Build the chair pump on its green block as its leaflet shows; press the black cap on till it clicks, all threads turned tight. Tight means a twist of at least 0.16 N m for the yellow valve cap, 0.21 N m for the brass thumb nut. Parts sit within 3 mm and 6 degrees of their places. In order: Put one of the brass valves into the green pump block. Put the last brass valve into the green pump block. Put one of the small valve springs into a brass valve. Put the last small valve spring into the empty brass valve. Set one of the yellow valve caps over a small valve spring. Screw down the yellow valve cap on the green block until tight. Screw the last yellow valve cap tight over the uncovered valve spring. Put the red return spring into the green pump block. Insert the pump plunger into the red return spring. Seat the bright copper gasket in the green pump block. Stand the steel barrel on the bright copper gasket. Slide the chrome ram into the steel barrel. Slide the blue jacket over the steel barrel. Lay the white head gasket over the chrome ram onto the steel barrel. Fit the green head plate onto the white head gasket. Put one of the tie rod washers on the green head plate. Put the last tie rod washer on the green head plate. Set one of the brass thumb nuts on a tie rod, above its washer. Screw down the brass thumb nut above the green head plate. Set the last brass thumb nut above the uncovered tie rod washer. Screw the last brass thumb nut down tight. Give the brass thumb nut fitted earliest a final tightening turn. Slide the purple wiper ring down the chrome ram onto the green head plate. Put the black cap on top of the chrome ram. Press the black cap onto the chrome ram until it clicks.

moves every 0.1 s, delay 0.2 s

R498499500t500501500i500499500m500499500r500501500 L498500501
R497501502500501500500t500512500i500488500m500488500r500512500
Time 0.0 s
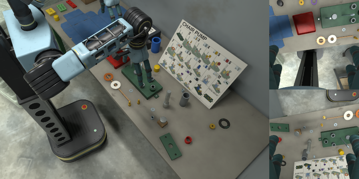C556 R503653375500600500452500588112t519434631i519566631m481566631r481434631e440613334 L474655456500600500548500412112t519566631i519434631m481434631r481566631e412615498

R496505505500503500500e503504498
R495511509500505500500t500511500i500489500m500489500r500511500e506507495 L498499500
R493517512500508500500t500510499i500490499m500490499r500510499e506508494
R492524515500512500500t500511500i500490500m500490500r500510500e505506496
R490531517500516500500t500511500i500489500m500489500r500511500e507509494
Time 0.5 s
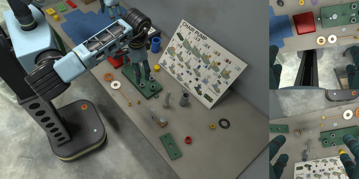C556 R502655377500600500455500589091t519447631i519554632m481554632r481446632e441614333 L474655456500600500548500412112t519566631i519434631m481434631r481566631e412616498

R490537516500520500500t500512500i500489500m500489500r500511500e507510494
R492542513500524500500t500512500i500489500m500489500r500511500
R494546510500526500500t500512500i500489500m500489500r500511500
R495548508501528500500t500512500i500489500m500489500r500511500
R495549506501529500500t500512500i500488500m500488500r500512500e504498503
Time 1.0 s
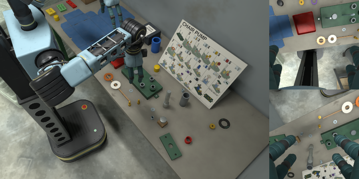C556 R499670383500600499480501598058t519464631i519539631m481539631r481461631e443618331 L474655456500600500548500412112t519566631i519434631m481434631r481566631e412616498

R496549504501530499500t500512500i500488500m500488500r500512500e505496506
R496548503500530499500t500506500i500487500m500487500r500513500
R497549503500530499500t500506500i500494500m500494500r500506500e513504504
R497548502500530500500t500503500i500494500m500494500r500506500e517508502
R498549502500529500500t500505499i500494498m500494498r500506498
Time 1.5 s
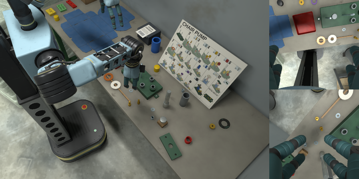C556 R498691385500600500522500598027t519480631i519522632m481522632r481478632e445617332 L474655456500600500548500412112t519566631i519434631m481434631r481566631e412615498

R498547501500528500500t500510497i500485495m500485495r500515495
R498546502500526499500t500499500i500498500m500498500r500502500
R497543501500524499500t500497501
R497540501500521499500e519502514
R498535500501518499500e518503514
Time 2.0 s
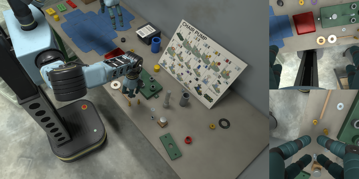C556 R498711386500600499559501581011t519486630i519513629m481513629r481487629e453619335 L474655456500600500548500412112t519566631i519434631m481434631r481566631e412615498

R498530500501514499500
R499526500501511499500
R498523501500510500500
R499520501500508500500
R499516501500506500500
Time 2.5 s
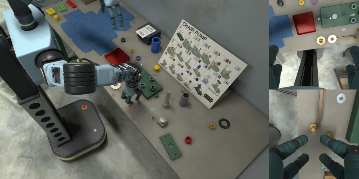C556 R498725386500600500575500566018t519482631i519517631m481517631r481483631e460620340 L474655456500600500548500412112t519566631i519434631m481434631r481566631e412615498

R499510500
hold
hold
hold
hold
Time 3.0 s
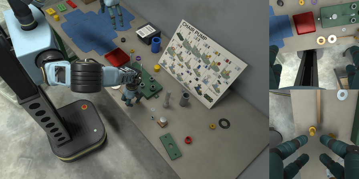C556 R498730386500600500580500560018t519482631i519517631m481517631r481483631e464622342 L474655456500600500548500412112t519566631i519434631m481434631r481566631e412615498

hold
hold
hold
R498498501
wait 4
Re500507494
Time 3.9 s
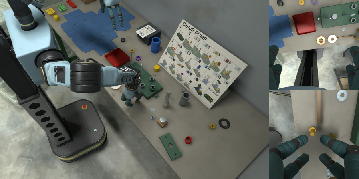C556 R498730386500600500580500560018t519482631i519517631m481517631r481483631e464622342 L474655456500600500548500412112t519566631i519434631m481434631r481566631e412615498

R498500500e500520480
Re499534469
Re498544463
Re496551464
Re495555467
Re494558472
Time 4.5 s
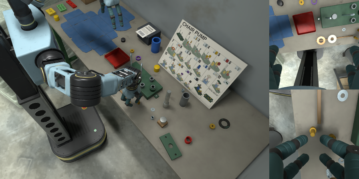C556 R498730386500600500580500561018t519482631i519517631m481517631r481483631e463635331 L474655456500600500548500412112t519566631i519434631m481434631r481566631e412615498

Re495551480
hold
hold
hold
hold
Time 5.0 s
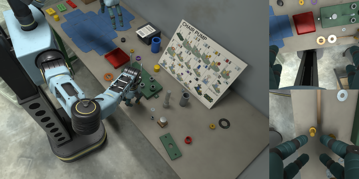C556 R498730386500600500580500560018t519482631i519517631m481517631r481483631e461651323 L474655456500600500548500412112t519566631i519434631m481434631r481566631e412616498

hold
hold
R498504498
R498509496
R498514496
R498517497t500501500i500499500m500499500r500501500
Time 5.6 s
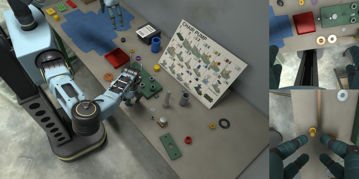C556 R498731386500600500580500560018t519482631i519517631m481517631r481483631e461652323 L474655456500600500548500412112t519566631i519434631m481434631r481566631e412616498

R498518499t500504498i500494498m500494498r500506498
R499516500t500501500i500499500m500499500r500501500e502518499
R499511500t500504499i500495498m500495498r500505498
Rt500506498i500492497m500492497r500508497
Rt500499500i500501500m500501500r500499500
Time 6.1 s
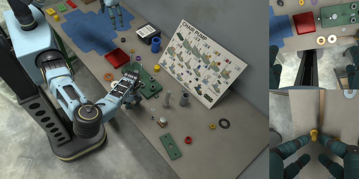C556 R498737385500600500580500560013t519485630i519514630m481514630r481486630e461657323 L474655456500600500548500412112t519566631i519434631m481434631r481566631e412616498

Rt500501500i500497500m500497500r500503500
R498499500t500503499i500494498m500495498r500505498
R498497500t500507497i500489496m500490496r500510496
R499490501
R501480503t500506498m500494498r500506498
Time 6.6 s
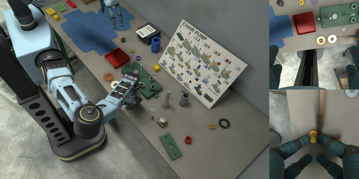C556 R498739385500600500580500560008t519487630i519511630m481510629r481490629e461658323 L474655456500600500548500412112t519566631i519434631m481434631r481566631e412615498

R508470510500499500500e507476508
R515463518500497500500
R525463531500496500500i500491496
R534466543500495500500t500506498
R541473552500495500500
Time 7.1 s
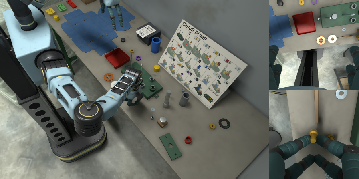C556 R500731387500600500579500561005t519488630i519510629m481506628r481494628e463652325 L474655456500600500548500412112t519566631i519434631m481434631r481566631e412615498

R544479557501494500500
R544485558501494499500
R543490556501495499500
R538498549501496499500e524508554
R531506540501497499500
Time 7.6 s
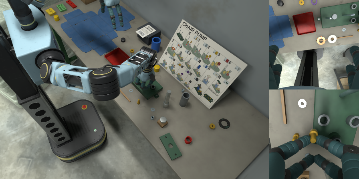C556 R517720407499600499575501567005t519488630i519510629m481506628r481494628e477635349 L474655456500600500548500412112t519566631i519434631m481434631r481566631e412615498

R521513526
R512515513501498499500
R505512504
hold
hold
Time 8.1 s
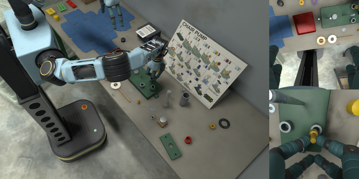C556 R529723422499600499571501570005t519488630i519510629m481506628r481494628e485639366 L474655456500600500548500412112t519566631i519434631m481434631r481566631e412615498

R499500500
hold
hold
R499501500
R499502500
R499503500
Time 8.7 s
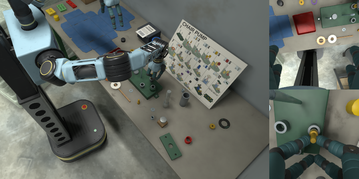C556 R529725422500600500571500571005t519488630i519510629m481506628r481494628e485640367 L474655456500600500548500412112t519566631i519434631m481434631r481566631e412615498

R499503501
R499503501
R499503500
R498506500
R498510500
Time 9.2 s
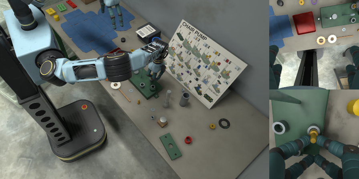C556 R530726422500600500571500571005t519488630i519510629m481506628r481494628e485641367 L474655456500600500548500412112t519566631i519434631m481434631r481566631e412615498

R498513500
R499513500
R499509500
hold
hold
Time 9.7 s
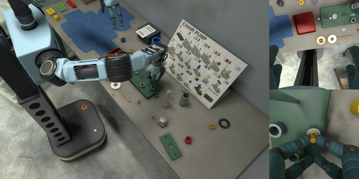C556 R530731422500600500571500570005t519488630i519510629m481506628r481494628e486643368 L474655456500600500548500412112t519566631i519434631m481434631r481566631e412615498

hold
Rt500505498i500493497
Rt500502499i500497499m500498499r500502499
Rt500499500i500501500m500501500r500499500
Rt500497500i500503500m500503500r500497500
Ri500502500
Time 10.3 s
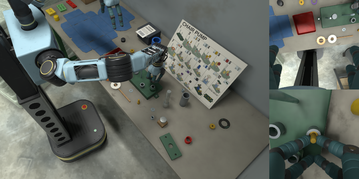C556 R530732422500600500571500571005t519488630i519510629m481506628r481494628e486643368 L474655456500600500548500412112t519566631i519434631m481434631r481566631e412615498

hold
R498498500i500501500m500503501r500497501
R498490500t500499501i500503501m500505502r500495502
R498482499t500498501i500504501m500507502r500493502
R493478491t500498501i500504501m500506502r500494502
R487479479t500498501i500503501m500505501r500495501
R477486460
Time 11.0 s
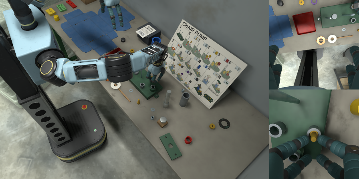C556 R529728422500600500571500571014t519484631i519515630m481514630r481486630e485641367 L474655456500600500548500412112t519566631i519434631m481434631r481566631e412615498

R469493445500501500500
R463500436i500501500
R461506436
R465513445
R471519457
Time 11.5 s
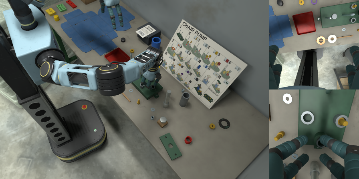C556 R521724406501600500571499570018t519483631i519517631m481517631r481483631e479639349 L474655456500600500548500412112t519566631i519434631m481434631r481566631e412615498

R481521472 L499500502
R489520485
R494513494
hold
hold
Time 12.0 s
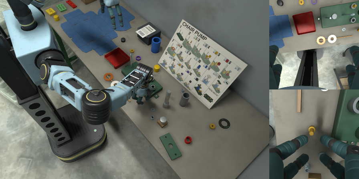C556 R511731389500600501572499570018t519483631i519517631m481517631r481483631e469648331 L474655456500600500548500412112t519566631i519434631m481434631r481566631e412615498

hold
hold
hold
R499506500
R499512500t500501500i500499500m500499500r500501500
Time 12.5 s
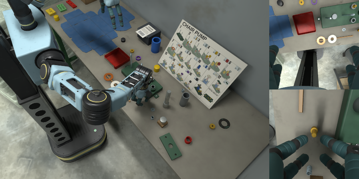C556 R510733388500600500572500570018t519483631i519517631m481517631r481483631e469648331 L474655456500600500548500412112t519566631i519434631m481434631r481566631e412615498

R499516500t500504499i500495499m500495499r500505499
R498515500t500503499i500497500m500497500r500503500
R498510500t500504499i500496499m500496499r500504499
Rt500499500i500501500m500501500r500499500
Rt500502499i500496499m500496499r500504499
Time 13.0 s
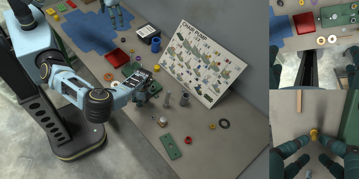C556 R510737388500600500572500570013t519485631i519515630m481515630r481485630e471648333 L474655456500600500548500412112t519566631i519434631m481434631r481566631e412615498

Rt500503501i500497501m500497501r500503501
Rr500503501
Rt500503501i500497501m500497501r500503501
Rt500499500i500502500m500496500r500504500
Rm500495500r500505500
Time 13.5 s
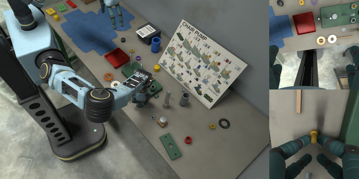C556 R510739388500600500572500570008t519488631i519512631m481512631r481488631e471648333 L474655456500600500548500412112t519566631i519434631m481434631r481566631e412615498

Rm500495500r500505500
Rm500496500r500504500
Rt500504499i500494498m500497498r500503498
Rt500505500i500495500m500497500r500503500
Rt500505500
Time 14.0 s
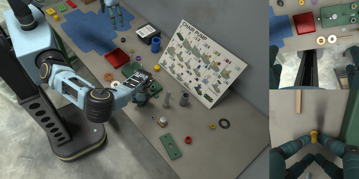C556 R510739388500600500572500570010t519487631i519514631m481507631r481493631e471648333 L474655456500600500548500412112t519566631i519434631m481434631r481566631e412615498

Rt500501499i500498499m500496498r500504498
Rt500504497i500493496m500491495r500509495
R499500501t500507496i500488494m500487493r500513493
Rm500487493r500513493
R499498501r500513494
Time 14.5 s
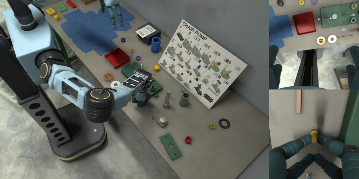C556 R510739388500600500572500570005t519490630i519511630m481506631r481494631e471648333 L474655456500600500548500412112t519566631i519434631m481434631r481566631e412615498

R499490501500501500500
R500480504500503500500
R502469516500507500500
R504463530500510499500
R506464542500512499500
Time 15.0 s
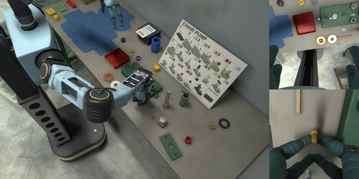C556 R511735389500600500573500568005t519490630i519511630m481506631r481494631e471648333 L474655456500600500548500412112t519566631i519434631m481434631r481566631e412615498

R507470548500513500500
R507479545500511500500
R506487538501508500500
R503497526501505500500
R501505515501503500500
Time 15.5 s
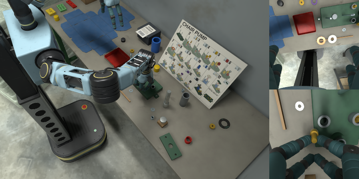C556 R514723407500600499584500555005t519490630i519511630m481506631r481494631e477637347 L474655457500600500548500412112t519566631i519434631m481434631r481566631e412615498

hold
R499504502
hold
hold
hold
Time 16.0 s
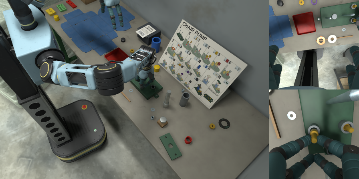C556 R515725411500600500585500553005t519490630i519511630m481506631r481494631e479637351 L474655456500600500548500412112t519566631i519434631m481434631r481566631e412615498

R499500500
R499501499
R499503499
R499503500
R499503500
R499504500
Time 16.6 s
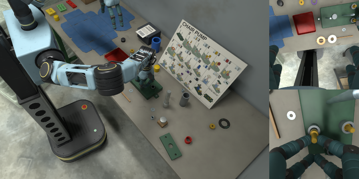C556 R515726411500600500585500553005t519490630i519511630m481506631r481494631e479637351 L474655456500600500548500412112t519566631i519434631m481434631r481566631e412615498

R498507500
R498510500
R498512501
R499513501
R499509501
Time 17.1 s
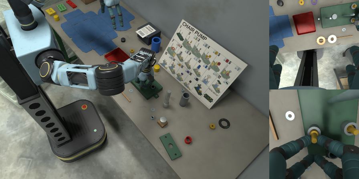C556 R515729411500600500585500553005t519490630i519511630m481506631r481494631e480638352 L474655456500600500548500412112t519566631i519434631m481434631r481566631e412615498

hold
hold
hold
hold
Rt500505498i500492497m500490496r500510496
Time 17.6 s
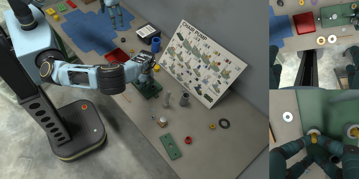C556 R515732411500600500585500553005t519490630i519511630m481506631r481494631e481639353 L474655456500600500548500412112t519566631i519434631m481434631r481566631e412615498

Rt500502500i500497499m500497499r500503499
Rt500499500i500501500m500501500r500499500
Rt500497500i500503500m500503500r500497500
Rt500495500i500505500m500505500r500495500
Rt500493500i500507500m500509500r500491500
Rt500496500i500504500
Ri500501501
R498498500
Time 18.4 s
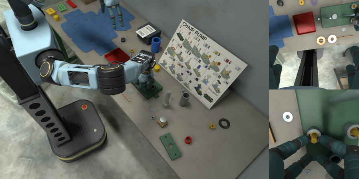C556 R515732411500600500585500553017t519484631i519517630m481512631r481488631e481639353 L474655456500600500548500412112t519566631i519434631m481434631r481566631e412615498

R498490500
R499483498500502500500t500497501i500503500m500505500r500495500
R500480492500509500500
R501482483500519500500t500497500
R502490471500533500500i500502500
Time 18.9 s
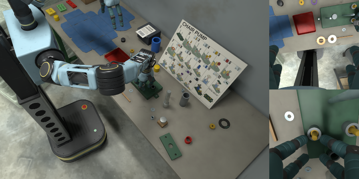C556 R515728410500600500586500550021t519481631i519519631m481519631r481481631e479638351 L474655456500600500548500412112t519566631i519434631m481434631r481566631e412615498

R503496462500545500500
R504501458499553500500
R504503457499556500500
R504505458499557500500
R504505459499558500500
